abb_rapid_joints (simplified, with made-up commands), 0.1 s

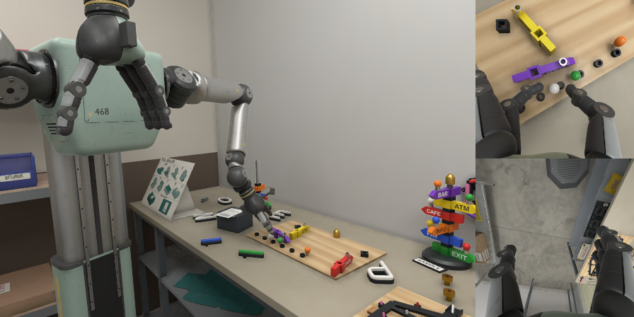R joints -37 142 61 118 -77 38 74, 444 -195 486, 0 0 -100, 0 100 0, 126, tips 0 -75 145, 23 74 147, 0 74 147, -23 74 147. L joints 38 92 -116 124 19 -49 -156, 250 503 63, 39 32 -86, 64 -77 0, 36, tips 0 27 145, 23 -103 129, 0 -26 147, -23 -102 129. Torso joints 935. Base. Camera 880 -448 485, -63 77 -13, 78 63 -4
T_ROB_R: MoveAbsJ [-37.2,142.0,60.8,118.3,-76.8,38.0,74.0], v10, fine, tool0;
T_ROB_R: g_MoveTo 126.1;
T_ROB_R: Set_thumb [0.0,-75.3,145.1];
T_ROB_R: Set_index [23.0,73.6,146.7];
T_ROB_R: Set_middle [0.0,73.6,146.7];
T_ROB_R: Set_ring [-23.0,73.6,146.7];
T_ROB_L: MoveAbsJ [37.7,92.5,-116.4,123.6,19.2,-49.0,-156.0], v10, fine, tool0;
T_ROB_L: g_MoveTo 35.7;
T_ROB_L: Set_thumb [0.0,27.2,145.1];
T_ROB_L: Set_index [23.0,-102.5,129.3];
T_ROB_L: Set_middle [0.0,-26.2,146.6];
T_ROB_L: Set_ring [-23.0,-102.4,129.0];
Set_torso [934.8];
Set_base [0.0,0.0,0.0];

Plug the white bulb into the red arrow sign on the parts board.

T_ROB_R: MoveAbsJ [-37.2,142.0,60.8,118.2,-76.8,38.0,74.0], v10, fine, tool0;
T_ROB_L: MoveAbsJ [37.4,92.0,-116.5,123.1,19.6,-48.7,-156.2], v20, fine, tool0;
T_ROB_L: g_MoveTo 36.4;
T_ROB_L: Set_thumb [0.0,27.4,145.0];
T_ROB_L: Set_index [23.0,-101.9,129.7];
T_ROB_L: Set_middle [0.0,-26.8,146.5];
T_ROB_L: Set_ring [-23.0,-102.9,128.9];
